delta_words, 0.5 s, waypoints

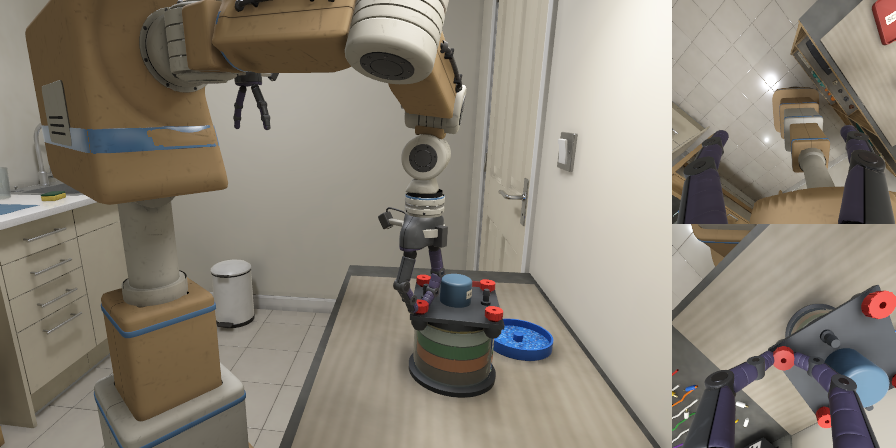R 133 299 630, -1 100 0, 76 1 66, 18, tips 0 -18 145, 0 16 146. L -221 24 1124, 0 100 0, 67 0 -75, 126, tips 0 75 146, 0 -74 147. Base. Camera 467, 0 25 97, 100 2 0

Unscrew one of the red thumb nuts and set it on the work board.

R right 1 up 1 ccw 62 close 15t500516493i500475488 L right 0 B500500500
